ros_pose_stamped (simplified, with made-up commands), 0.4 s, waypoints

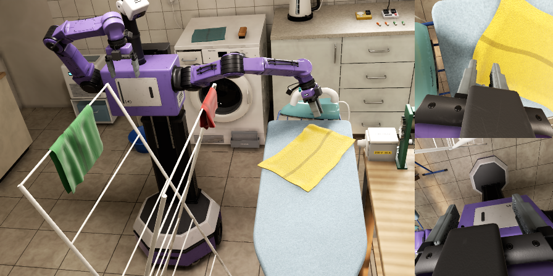R 284 30 1279, 0 0 -100, 0 -100 0, 94. L 90 800 969, 21 34 -92, 95 -30 11, 26. Camera 1804 747 2028, -80 -22 -56, -18 98 -12
right_pose: {position: {x: 0.2840, y: 0.0299, z: 1.2792}, orientation: {x: -1.000, y: 0.000, z: -0.001, w: 0.001}}
right_gripper: {position: 0.0940}
left_pose: {position: {x: 0.0901, y: 0.8002, z: 0.9692}, orientation: {x: -0.784, y: -0.586, z: -0.191, w: 0.074}}
left_gripper: {position: 0.0257}

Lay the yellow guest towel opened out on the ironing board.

right_pose: {position: {x: 0.2836, y: 0.0305, z: 1.2793}, orientation: {x: -1.000, y: 0.000, z: -0.001, w: 0.001}}
left_pose: {position: {x: 0.0860, y: 0.7933, z: 0.9923}, orientation: {x: -0.798, y: -0.602, z: -0.002, w: 0.000}}
